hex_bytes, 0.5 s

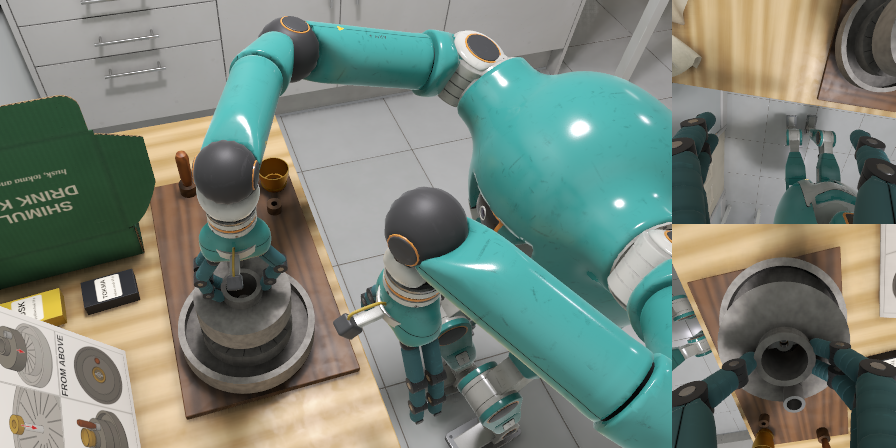R -109 724 475, -1 100 2, -99 -1 -15, 48, tips 0 -33 145, 12 32 147, -12 32 147. L 93 642 330, 0 100 0, -40 0 91, 126, tips 0 75 145, 12 -74 147, -12 -74 147. Base. Camera 877, 3 77 63, 100 -4 0

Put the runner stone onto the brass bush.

8097FC8D87EB8027FCBC2800800800800800800800800800800800800800800800000800800800800800800800800800800800800
